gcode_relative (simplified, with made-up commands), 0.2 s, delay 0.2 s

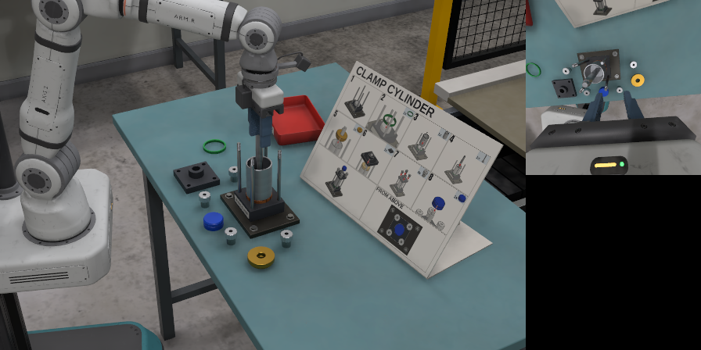R 506 -152 236, 0 0 -100, 31 -95 0, 38. Camera 335 -1386 1027, 12 81 -58, 99 -14 0

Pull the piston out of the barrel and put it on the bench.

G91 G1 X1.8 Y14.7 Z-19.5
